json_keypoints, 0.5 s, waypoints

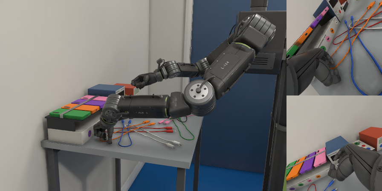R 573 7 983, 45 76 -46, 85 -53 -6, 6, tips 14 26 91, 15 53 92, 6 37 62, -8 34 55, -18 33 50. L 589 310 817, 3 -2 -100, -72 69 -4, 9, tips 14 -24 90, 14 -55 91, 5 -36 62, -8 -34 55, -18 -33 50. Base. Camera 177 1240 1255, 27 -93 -24, -96 -28 1
{"right": {"points": [518.8, -84.7, 1038.5, 561.4, 14.1, 983.6, 583.7, 0.1, 982.1], "thumb": [14.4, 25.9, 90.9], "index": [14.8, 52.9, 91.6], "middle": [5.5, 36.8, 62.0], "ring": [-8.5, 33.9, 55.3], "little": [-18.1, 32.9, 49.7]}, "left": {"points": [586.1, 312.7, 937.3, 578.7, 319.8, 816.9, 599.8, 299.7, 817.9], "thumb": [14.3, -23.9, 90.2], "index": [14.5, -54.9, 91.5], "middle": [5.2, -36.3, 62.1], "ring": [-8.2, -33.7, 55.4], "little": [-18.0, -32.7, 50.0]}, "base": [0.0, 0.0, 0.000]}

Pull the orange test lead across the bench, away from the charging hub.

{"right": {"points": [519.7, -83.8, 1039.5, 561.7, 14.4, 983.2, 584.5, 0.1, 981.7], "thumb": [14.6, 26.1, 90.1], "index": [14.8, 52.7, 91.6], "middle": [5.5, 36.9, 61.4], "ring": [-8.6, 34.0, 54.4], "little": [-17.6, 33.0, 49.1]}, "left": {"points": [586.7, 312.9, 936.1, 581.9, 316.7, 815.8, 597.0, 302.5, 816.5], "thumb": [14.3, -28.9, 90.1], "index": [14.8, -47.1, 91.4], "middle": [4.6, -36.4, 62.7], "ring": [-8.1, -33.2, 55.7], "little": [-17.5, -32.7, 50.8]}, "base": [0.0, -0.5, 0.000]}
